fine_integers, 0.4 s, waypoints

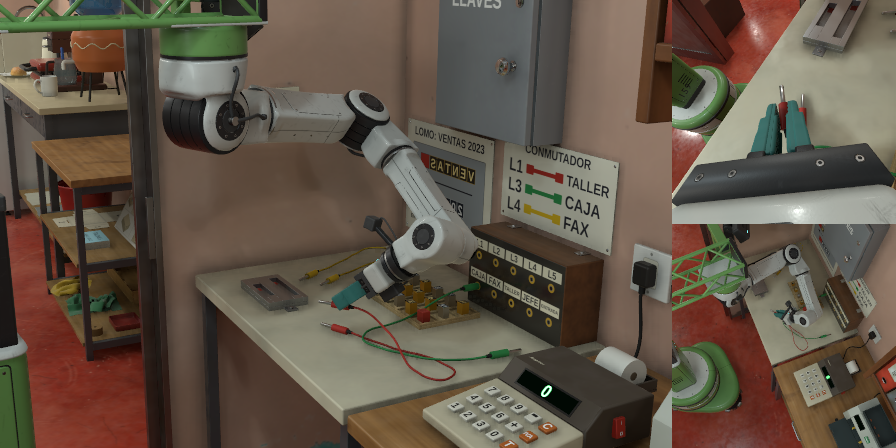R 568 -56 79, -38 68 -62, 87 48 0, 12. Base. Camera -307 -1335 664, 54 80 -27, 83 -56 0
56769,-5557,7915,-11728,-19846,-5595,1245,0,0,0

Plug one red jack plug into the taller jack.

61787,-7309,9106,-16384,-17071,-7953,0,-2,4,0
